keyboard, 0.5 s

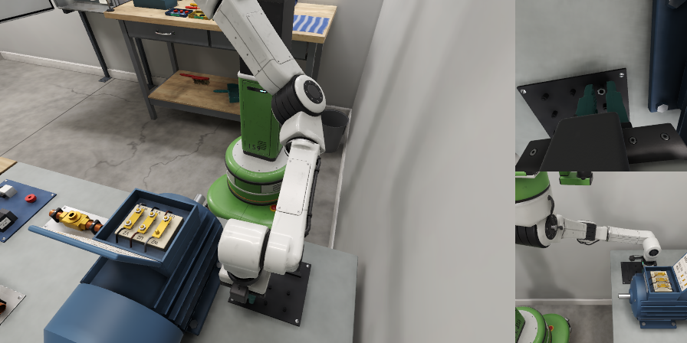R -23 634 231, 0 100 0, -95 0 30, 18. Base. Camera 664, 0 71 70, 100 0 0

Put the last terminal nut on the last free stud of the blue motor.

> f2 x18
